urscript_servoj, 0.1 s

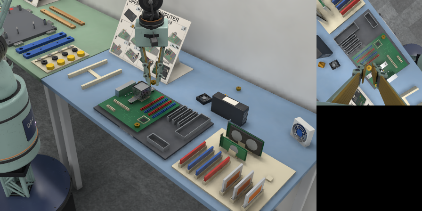R joints -1 25 118 0 36 -89, 672 6 931, 2 0 -100, -100 1 -2, 19. Torso joints 20. Base. Camera 700 -1223 1744, 0 79 -61, 100 1 1
servoj([-0.0102, 0.4374, 2.0586, -0.0006, 0.6237, -1.5545])
rq_move(227)
set_torso([0.020])
set_base([0.000, 0.000, 0.0000])

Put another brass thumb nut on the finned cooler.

servoj([-0.0216, 0.3898, 2.1508, 0.0005, 0.6054, -1.6631])
rq_move(255)
set_base([0.000, 0.000, 0.0001])
